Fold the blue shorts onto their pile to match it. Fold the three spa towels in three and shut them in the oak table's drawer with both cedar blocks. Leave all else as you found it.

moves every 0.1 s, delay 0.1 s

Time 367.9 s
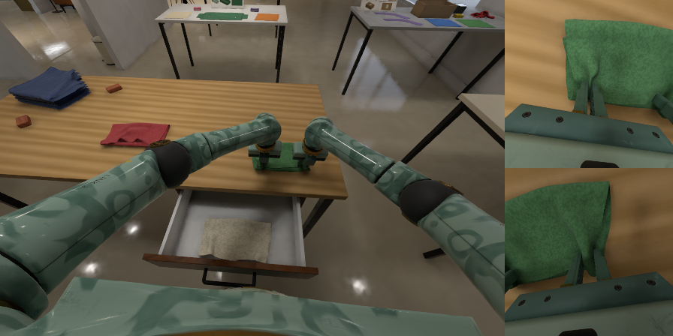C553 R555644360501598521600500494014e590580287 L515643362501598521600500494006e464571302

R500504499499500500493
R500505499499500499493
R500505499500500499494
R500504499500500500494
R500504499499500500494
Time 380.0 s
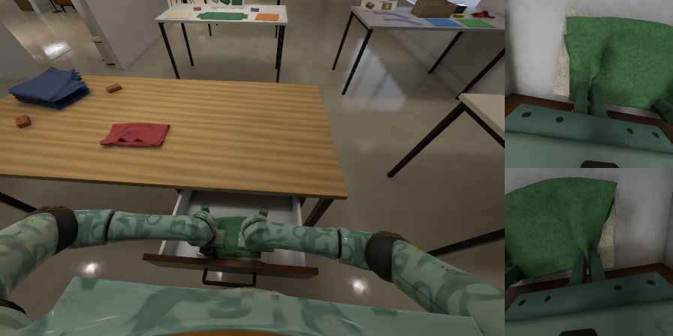C553 R509677289500600505600500495009e576603268 L470678292500600505600500495006e407591275

hold
hold
L500501500
hold
hold
hold
L500501500
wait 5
R501500500499500500510 L500501500500500500505
R502500500499500500505 L499501500
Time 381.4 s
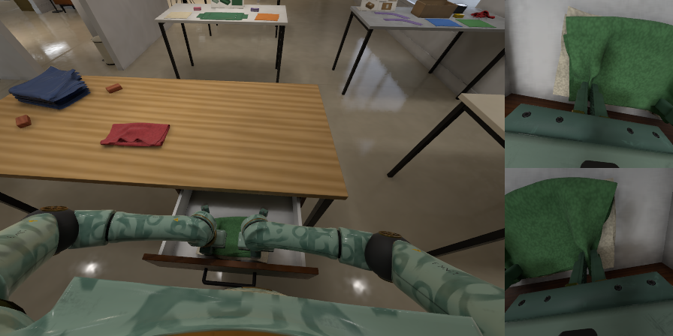C553 R509677289500600505600500495009e576603269 L470678292500600505600500495011e407591275

R503501500500500500500 L498500500500500500505
R504500500500500500506 L497500500
R504500500500500500510 L497500500500500500505
R503499500 L497501500
R503500500500500500506 L497501500500500500505
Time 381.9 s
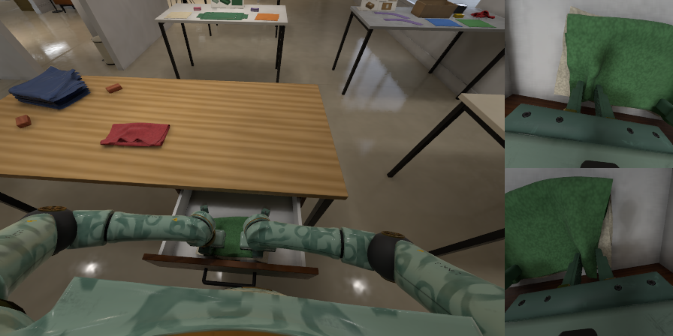C553 R511678289500600505600500495025e578602268 L469678292500600505600500495021e406591275

R504501500 L497501500
R504502500500500500505 L498500500500500500505
R504502499 L498501500
R503501499500500500505 L498501500500500500505
R503501500 L497501500
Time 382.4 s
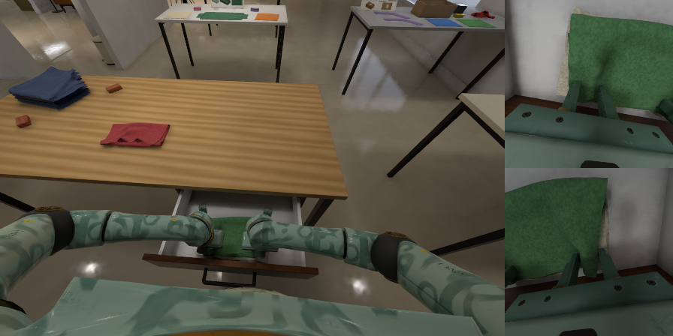C553 R513678289500600505600500495036e579602268 L468679292500600505600500495031e405590275

R503502500500500500506 L497500500500500500505
R504502500 L497501500
R504501499500500500505 L498501500500500500505
R504501500 L498501500
R503501500 L499500500
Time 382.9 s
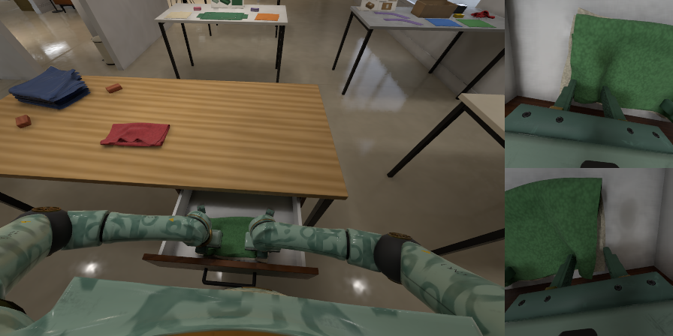C553 R515679289500600505600501495052e581602268 L466679292500600505600500495046e404590274

hold
L499500500
hold
hold
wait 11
R501494500
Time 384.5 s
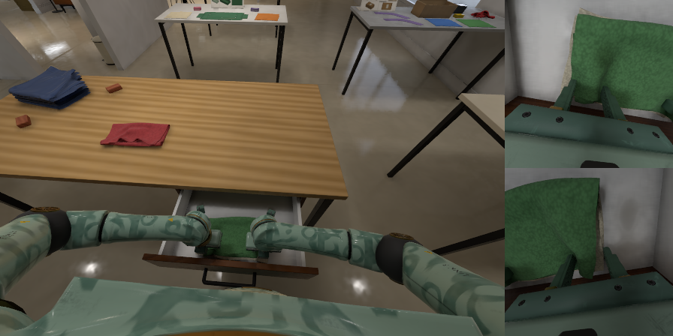C553 R515679289500600505600501495053e582602267 L466679292501600505600500495046e404590274

R502489500501500499500
R504487500
R505488500500500499496
R508489501
R513490502500500500493
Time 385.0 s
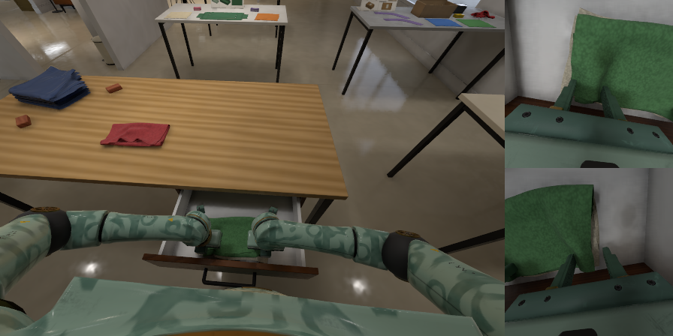C553 R517674290501600505600499495048e584601268 L466679292501600505600500495046e404590274

R516490503500500500500
R518490504500500500496
R519491504
R518492503
R511495502
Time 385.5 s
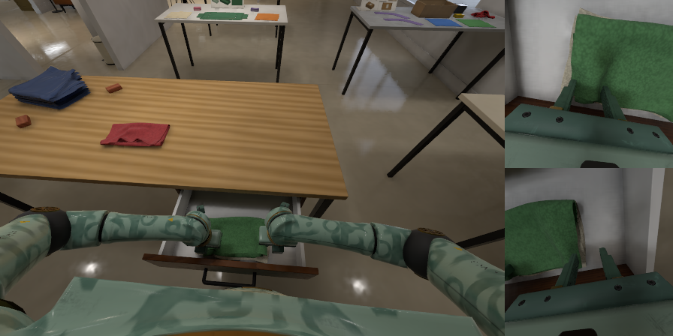C553 R526669291500600506600500495040e593598269 L466679292501600505600500495046e404590274

hold
R500499500
hold
hold
R496501499 L497500500
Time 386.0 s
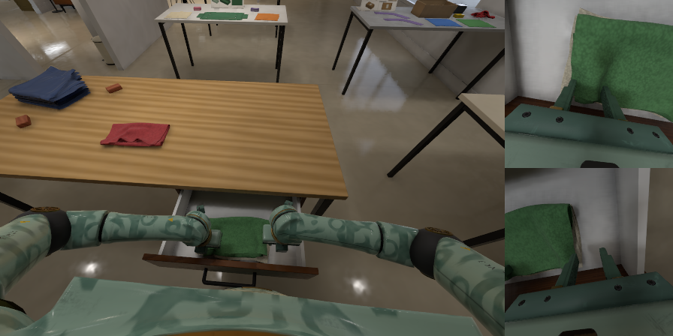C553 R528668292501600506600500495040e595597269 L466679292500600505600500495046e404590274

R491501499500500500503 L494500501
R488500499 L492500502
R488500500 L492500502
R488500500 L493499501
R488500499 L493497501
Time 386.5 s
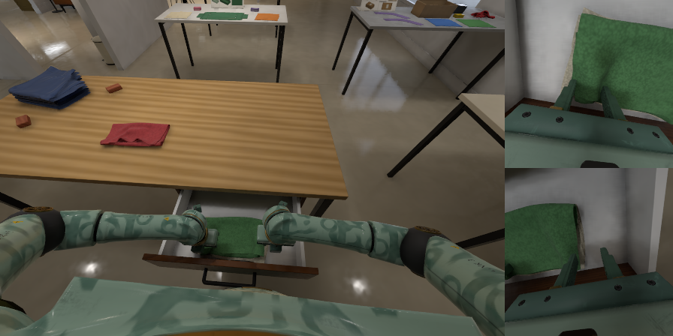C553 R522668292501600505600500495043e590598270 L462679292501600505600500495046e402588274

R487501499 L492496502
R486501499 L493495502
R485501500 L494493502
R485502499 L494492502
R484502499 L493490503
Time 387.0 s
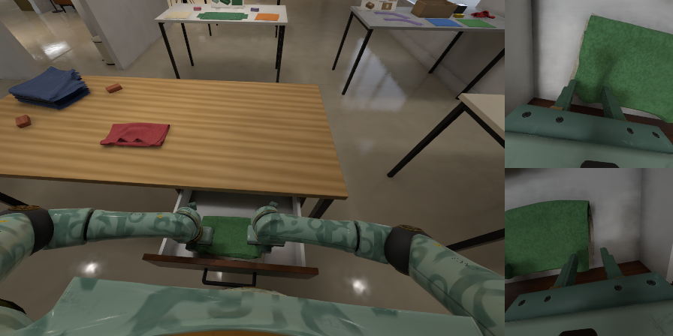C553 R516669291501600505600500495043e585599271 L459676293500600505600500495046e399586273

R483502499 L493488503
R483503499 L493485504
R482503498 L494482506
R482504498 L493480507
R482504498 L493478507
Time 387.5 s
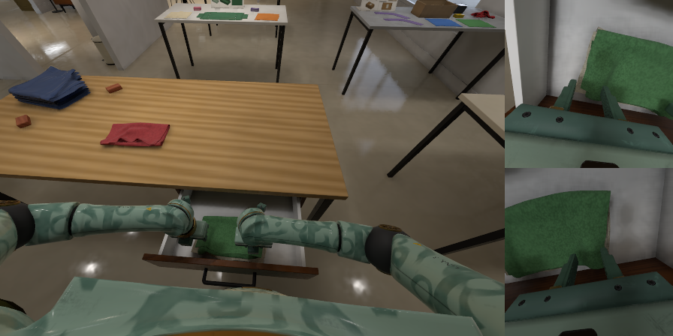C553 R505671291501600505600500495043e574601271 L455667296500600505600500495046e394580273

R483504498 L494478507
R485505498 L494480507
R490506499500500500500 L495482506
R494506499 L495485505
R496507499 L497486505
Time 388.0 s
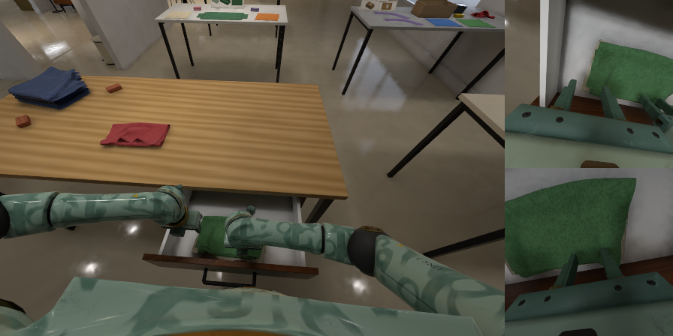C553 R499674290501600505600499495043e567602271 L452657300501600505600500495046e390574274

R499508500 L497488504
R500508500 L496488504
R499508499 L497489504
R499505499 L498493502
hold
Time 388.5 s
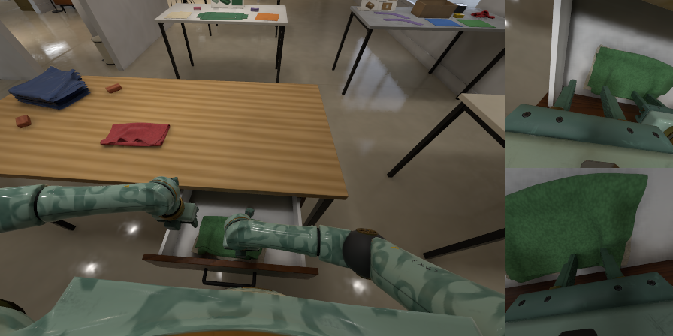C553 R498678290501600505600499495043e565602270 L450651302501600505600500495046e388570274

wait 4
R500502500
hold
hold
hold
R501502500
hold
hold
hold
R500502500500500500496
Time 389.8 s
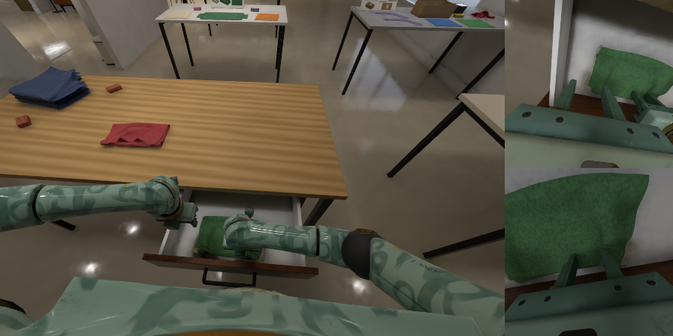C553 R498678290501600505600499495043e565602270 L450651302500600505600500495046e388570274

R499502500
R497502500500500501492
R497502500
R497501500500500500495
R497501500
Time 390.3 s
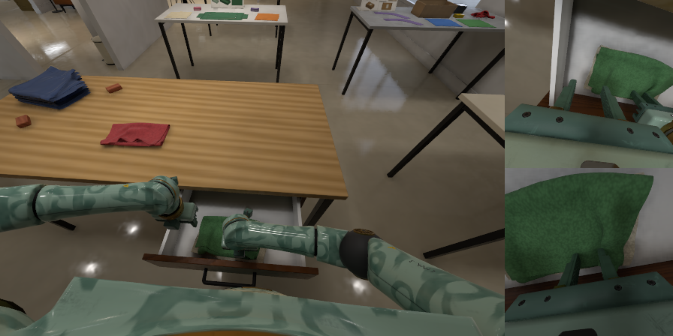C553 R496678290501600505600499495029e563602270 L450651302500600505600500495046e388570274

R497502500500500501495
R497501500
R497501500500500500494
R496501500
R497501500500500500491
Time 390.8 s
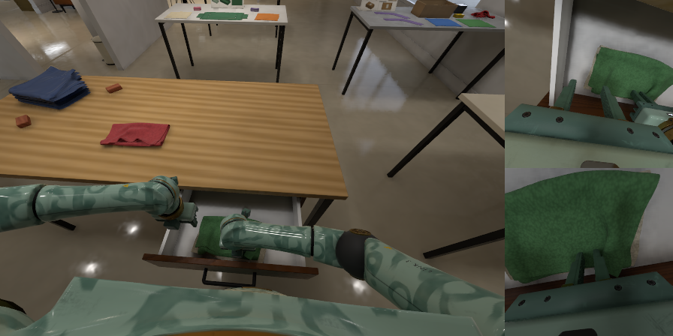C553 R495679290501600505600499495018e561602269 L450651302500600505600500495046e388570274

R498501500501500500491
R500501500501500500495
R500501500
R500502500
hold
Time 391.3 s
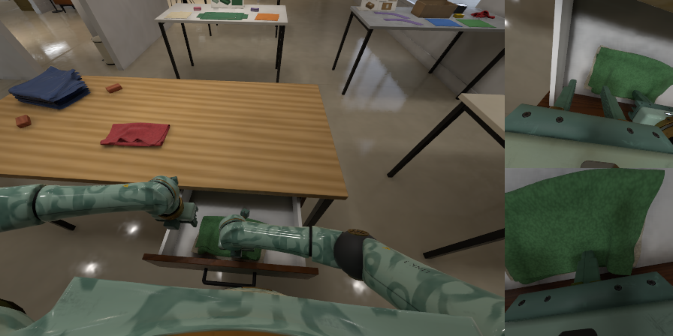C553 R494680290501600506600499495000e560602269 L450651302500600505600500495046e388570274

hold
R500501499
hold
R500502500
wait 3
R501502499
hold
hold
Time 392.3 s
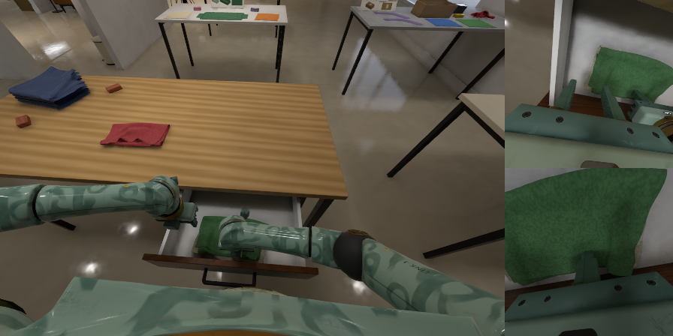C553 R494680290501600506600499495000e560603269 L450651302500600505600500495046e388570274

hold
R500502500
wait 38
R499497499498500501508 L497498502501500500500
R497493498497500501514 L495496504
R495491498497500501500 L494495504
R493491498497501501519 L495496503
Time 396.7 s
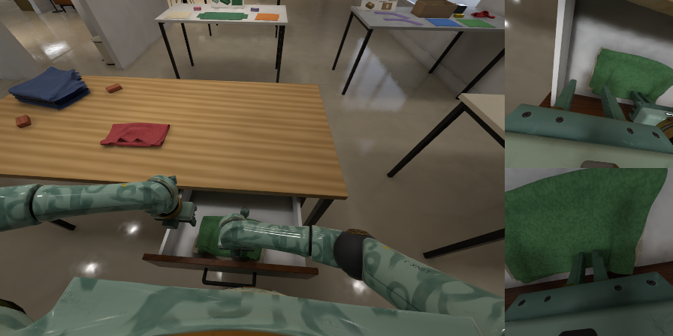C553 R494678289500600503600500495014e560602270 L449650303500600506600500495046e386569273

R492493498496501501500 L496497502
R490495496495500500519 L498498501
R490498496495500500500
R490500496495500500500
R493502497 L500500500
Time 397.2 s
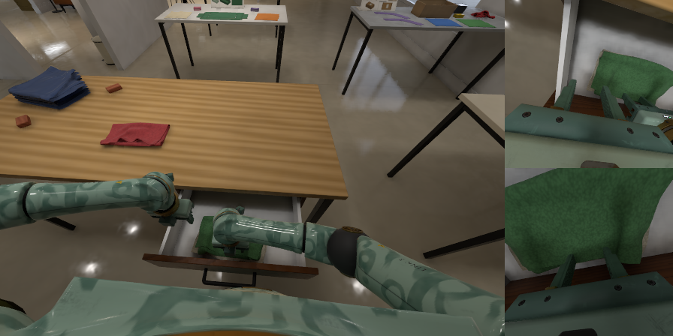C553 R489676288499600495600500494052e555601270 L447649303500600506600500495046e386568273

R495504498
R498507499
R499507499
R500504500
R500501500
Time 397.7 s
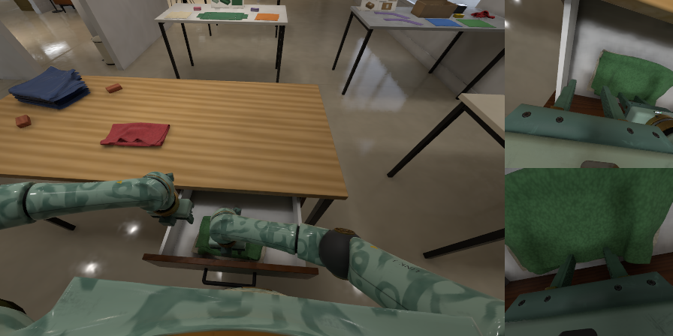C553 R487678287500600493600500494052e552601269 L447649304500600506600500495046e386568273

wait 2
R500501500
R500502500
R500502500
R500502500
R500502500
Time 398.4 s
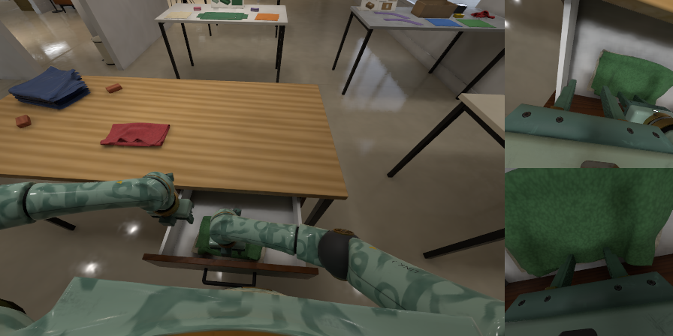C553 R487679287500600493600500494052e552601269 L447649304500600506600500495046e386568273

R500502500
R500502499
R500502499
hold
R500502500499500501500
hold
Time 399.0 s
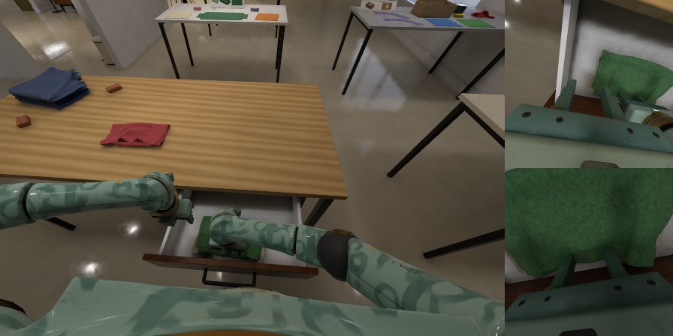C553 R487680287500600493600500494052e552601269 L447649304500600506600500495046e386568273

R500501500500500500500
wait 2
R500502500
hold
R500502499
hold
R500503500
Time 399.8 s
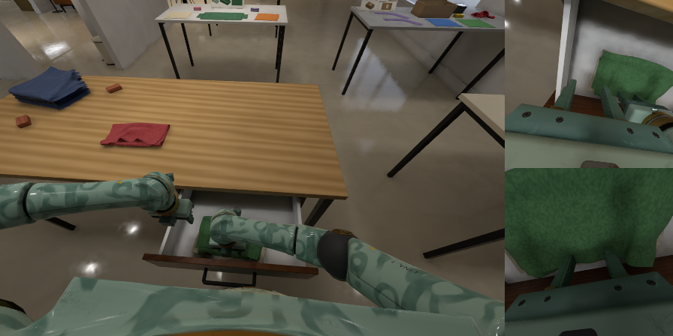C553 R487680287499600493600500494052e551601269 L447649304500600506600500495046e386568273

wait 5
R500502499500500500495
hold
hold
hold
R501503500500500500496
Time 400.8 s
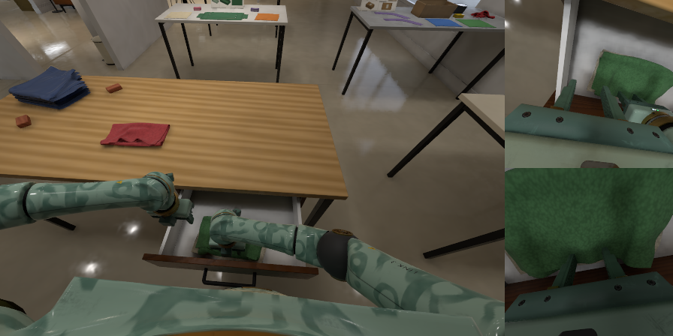C553 R486680287500600493600500494047e551601269 L447649304500600506600500495046e386568273

hold
hold
hold
R501502499499500500494
hold
R501503500
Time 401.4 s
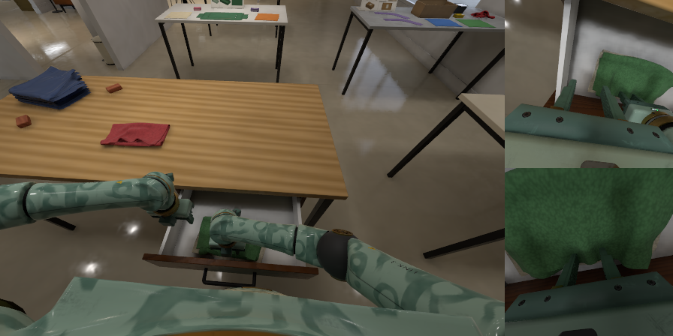C553 R487680287500600492600500495039e551601269 L447649304500600506600500495046e386568273

hold
R501503499500500500494
hold
hold
hold
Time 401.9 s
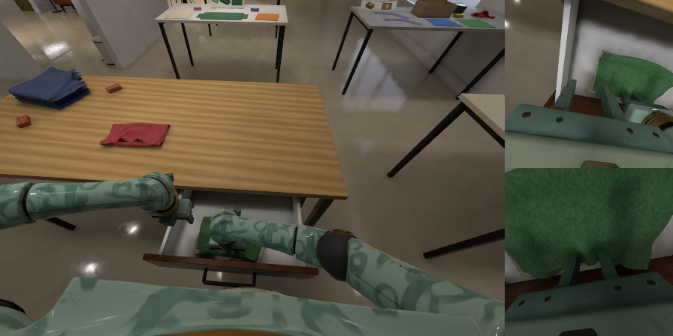C553 R486680287499600493600500495034e551601269 L447649304500600506600500495046e386568273

R501503499500500500495
hold
hold
hold
R501503500500501500494
hold
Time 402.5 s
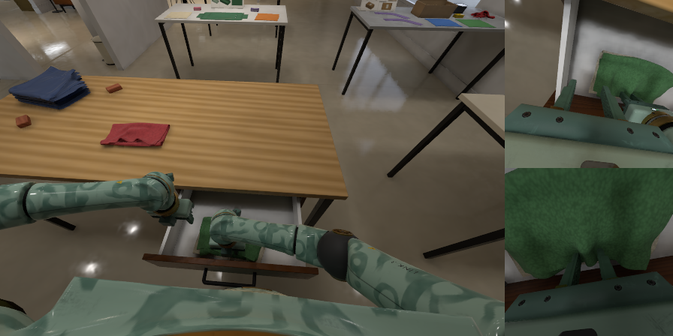C553 R486680287499600493600500495026e551601269 L447649304500600506600500495046e386568273

R501503499499500500500
hold
R501503500500500500493
hold
hold
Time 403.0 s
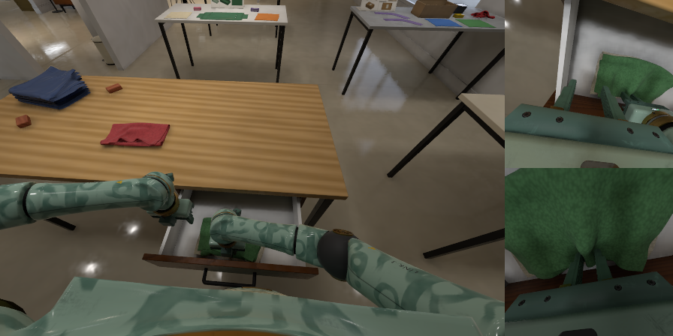C553 R486680287499600493600501494022e552601269 L447649304500600506600500495046e386568273

R501503499
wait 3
R501499500500500500495
R501498500500500500490
R501499499499500499490
R501500499499500499492
R501501500500500500492
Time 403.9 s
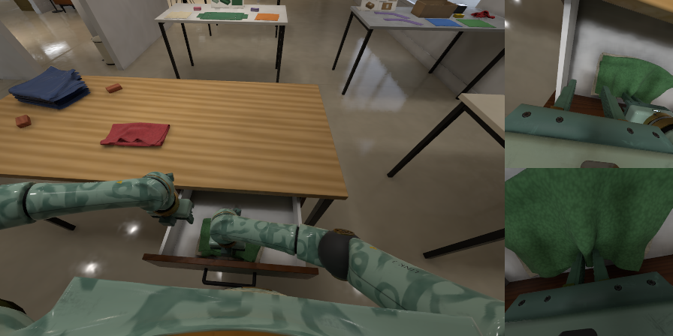C553 R486679287499600493600501495015e552601269 L447649304500600506600500495046e386568273

R501501500500500500493
R502501499500500500493
hold
R501501500
hold
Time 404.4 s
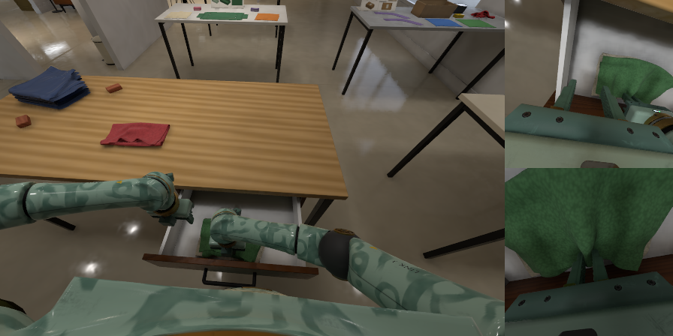C553 R486679287499600492600501495014e552601269 L447649304500600506600500495046e386568273

hold
R501497500
R501493501
R501491501
R500490501
R500490500
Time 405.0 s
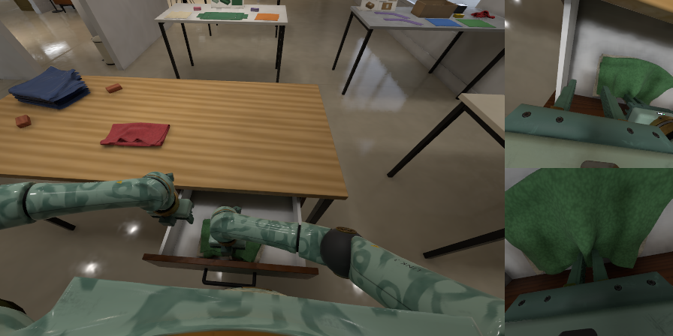C553 R487675288499600493600501495013e553601270 L447649304500600506600500495046e386568273

R500490501
R500490501
R501490501
R501490501
R500490501
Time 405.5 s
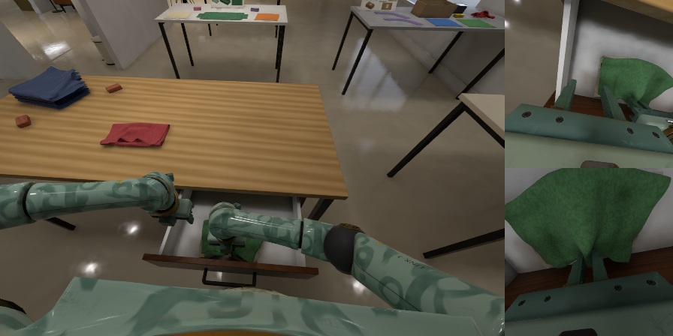C553 R487670288499600493600501495013e555600272 L447649304500600506600500495046e386568273

R499490501
R500491501
hold
R500498500
hold
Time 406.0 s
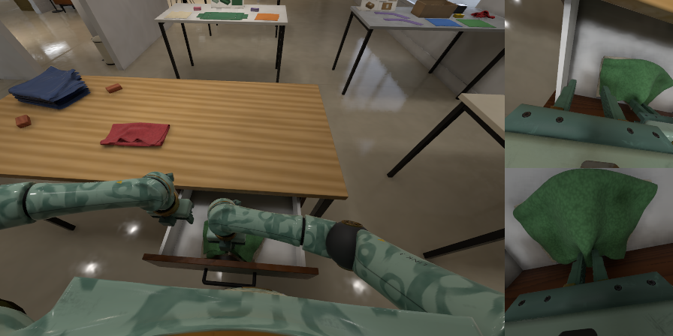C553 R487667289499600492600501495013e556599273 L447649304500600506600500495046e386568273

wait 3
R500504499
R500508498
R500510498
R500510499
R500510499
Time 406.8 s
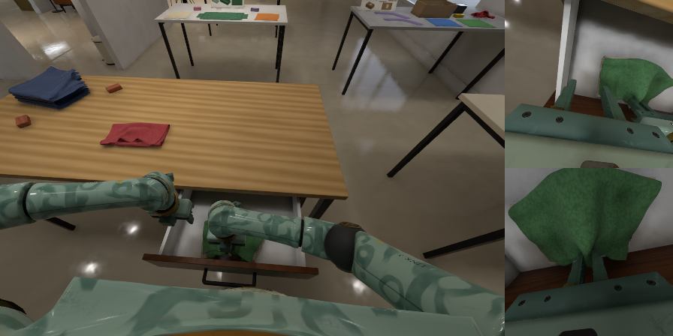C553 R487670288499600492600500495013e555600271 L447649304500600506600500495046e386568273

R500510499
R500510499
R500510498
R500510498
R500509498
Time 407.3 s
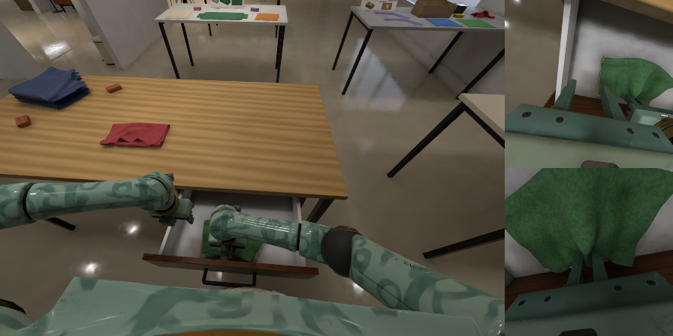C553 R487676288499600492600500495013e553601270 L447649304500600506600500495046e386568273

R500506499
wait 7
R500501499
hold
hold
hold
hold
hold
R500501500500500500510
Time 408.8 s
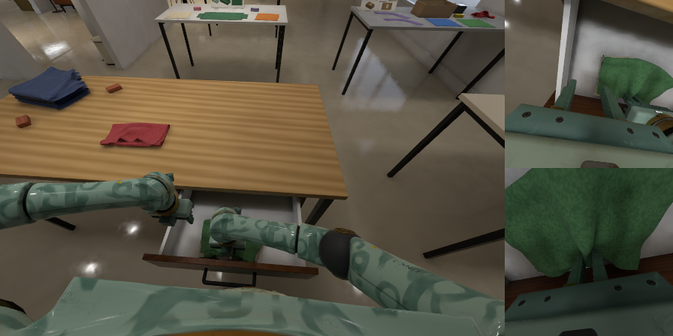C553 R487678287499600493600500495013e552601269 L447649304500600506600500495046e386568273

R500501500500500500506
hold
hold
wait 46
R500500499500500500505
hold
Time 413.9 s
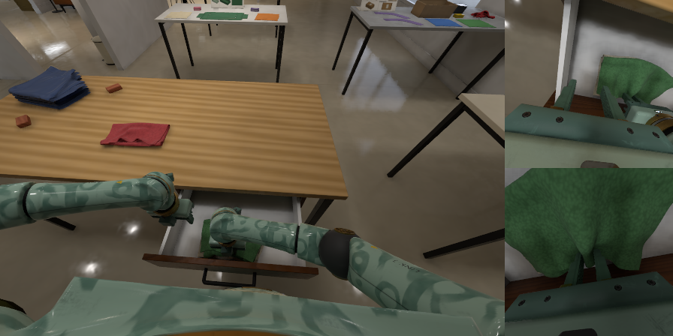C553 R487678288499600493600500495020e552601269 L447649304500600506600500495046e386568273

hold
hold
R500501500500500500506
hold
R500501500
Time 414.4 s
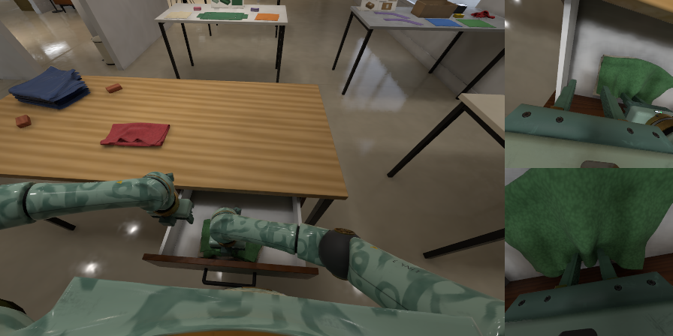C553 R487678287499600493600500495031e552601269 L447649304500600506600500495046e386568273

hold
R500501500500500500506
hold
R500502499
hold
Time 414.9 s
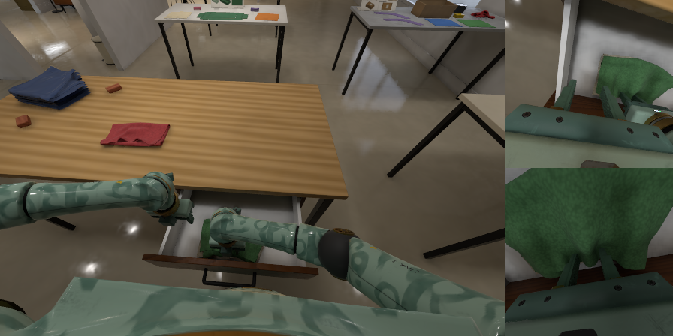C553 R487679287500600493600500495037e552601269 L447649304500600506600500495046e386568273

hold
hold
R500501500
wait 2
R501501500
R501502500
hold
R500501499
hold
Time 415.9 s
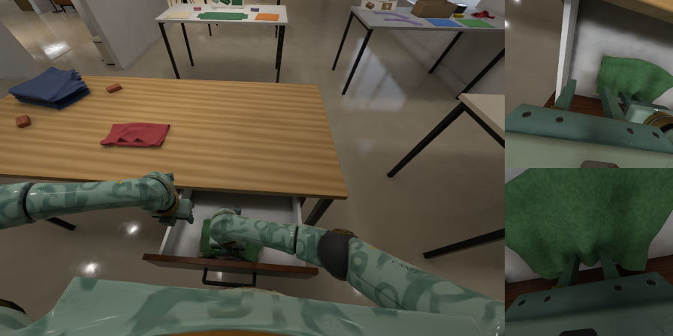C553 R487679287500600493600500495037e552601269 L447649304500600506600500495046e386568273

hold
hold
R500502500
hold
hold
hold
R501501499
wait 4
R500502500
hold
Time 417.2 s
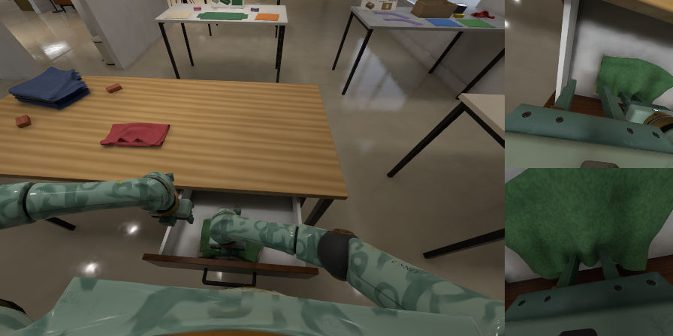C553 R487679287500600493600500495037e552601269 L447649304500600506600500495046e386568273

hold
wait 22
R501501499500500501506
hold
hold
R500500500
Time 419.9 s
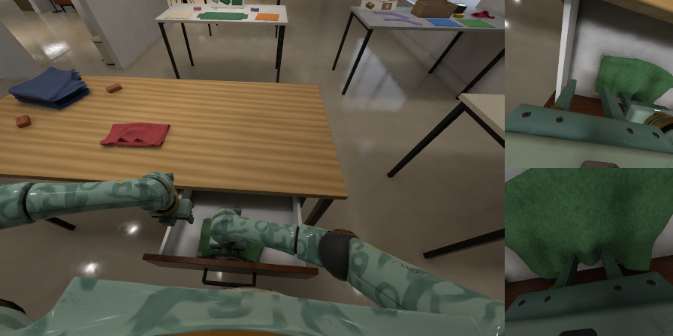C553 R487679287499600493600501495043e552601269 L447649304500600506600500495046e386568273

R500499500500501500505
R500500500
R501502499
hold
R501501500499500499507
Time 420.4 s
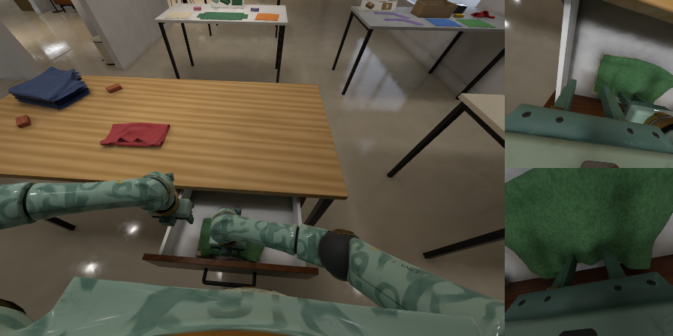C553 R487679287499600493600501494048e552601269 L447649304500600506600500495046e386568273

R501502500
R501502500500500500500
hold
R501501500500500500506
hold
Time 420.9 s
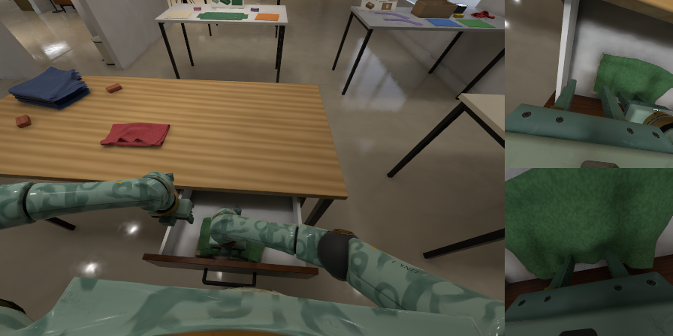C553 R487679287499600493600500494060e552601269 L447649304500600506600500495046e386568273

hold
hold
R501502500500500500506
hold
hold
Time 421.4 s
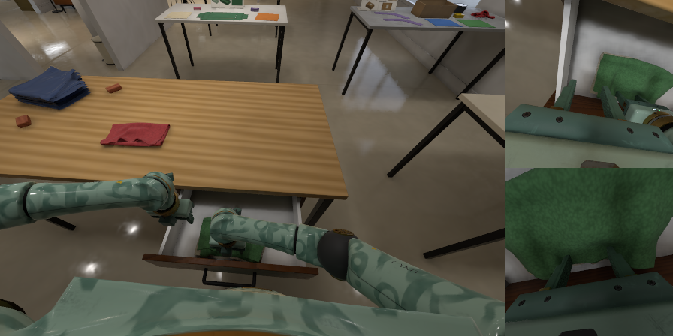C553 R487680288499600492600500494065e552601269 L447649304500600506600500495046e386568273

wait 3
R501496501501500500497
R502492501502500500500
R503490502502499500500
R502489502502499500497
R503488503
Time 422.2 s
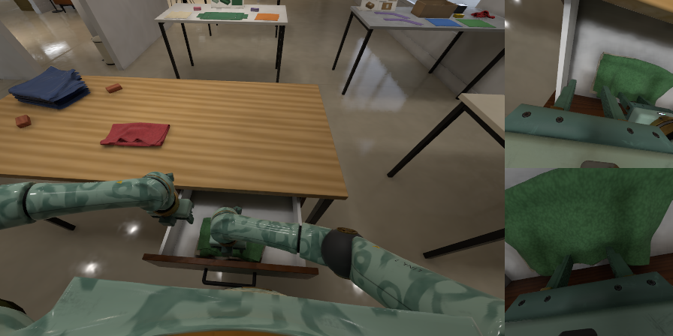C553 R487676288499600495600501495059e554601270 L447649304500600506600500495046e386568273

R507487504502500499496
R513484506503500499500
R518482507503500500496
R521481508502500500500
R524480508502500499495
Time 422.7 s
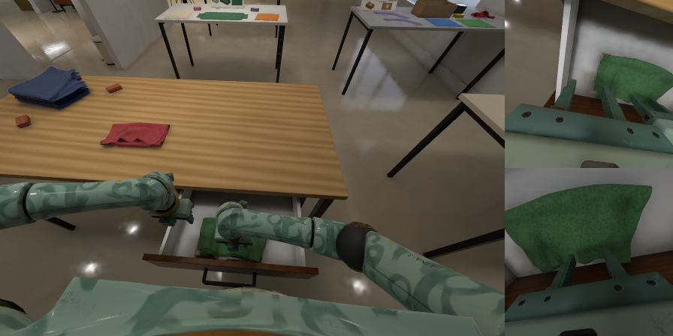C553 R494668291499600500600501495051e561600272 L447649304500600506600500495046e386568273

R526479509503500499500
R528480508503500500500
R531483506502500500500
R534484504
R536485503
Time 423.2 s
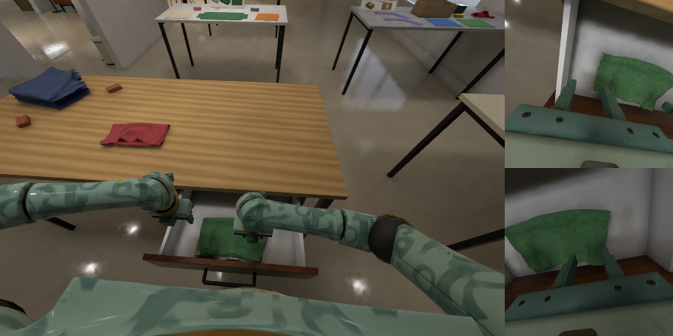C553 R510657296500600505600501495046e581596275 L447649304500600506600500495046e386568273

R537486502500500499500
R537487502
R535488502
R522492501500500500500
hold
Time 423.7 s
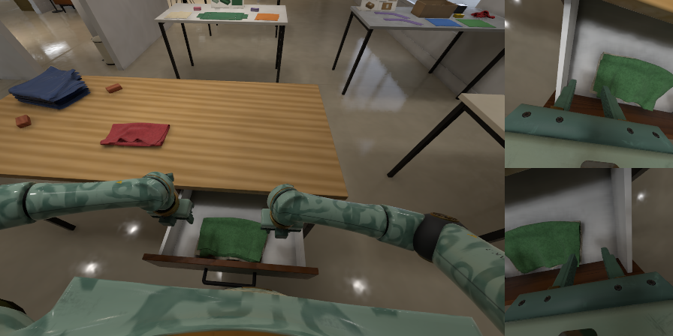C553 R527650297500600505600500495046e595592274 L447649304500600506600500495046e386568273

R500500500
R500500500
R500500500500501500500
R498501499500507500500 L503501499499493500500
R496503498499514501500 L505502498499486499500
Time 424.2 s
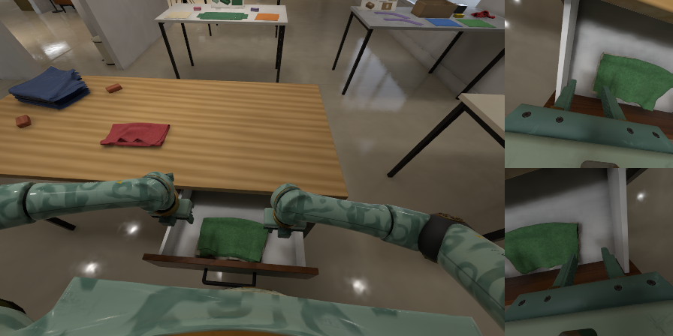C553 R527651297500600505600500491046e597591274 L448650303500600505600500499046e386569273

R495503498499517501500 L505503497499483499500
R496503499499518501500 L505503497499483499500
R496503499499518501500 L506503497498483499500
R495503498499517501500 L507503497498483499500
R495503498499517501500 L506504497498483499500
